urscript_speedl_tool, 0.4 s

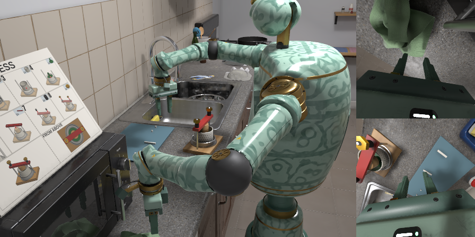R -79 541 1360, 0 100 0, -89 0 -45, 38. L -96 671 801, -1 100 0, -17 0 98, 41. Base. Camera 726, -1 39 92, 100 4 0

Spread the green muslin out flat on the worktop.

speedl(in_tool([0.000, 0.000, 0.000, 0.00, 0.00, 0.00]), a=5) # right
rq_move(167) # right
speedl(in_tool([-0.001, -0.001, 0.021, 0.00, 0.00, 0.00]), a=5) # left
rq_move(159) # left
set_base([0.000, 0.000, 0.000])
